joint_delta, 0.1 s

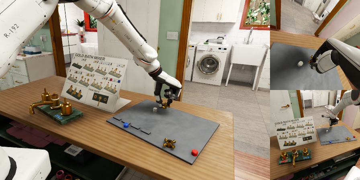R joints 36 41 87 -50 27 57, 636 -467 73, 1 0 -100, 46 -89 1, 7, tips 21 45 176, 22 86 179, 9 62 93, -14 58 83, -30 58 75. Torso joints 547. Base. Camera -191 -369 464, 93 6 -36, 8 -100 2

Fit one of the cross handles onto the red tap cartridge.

R478444533509539488493t502515496i502486495m500500497r499501498l500501498 B500500500
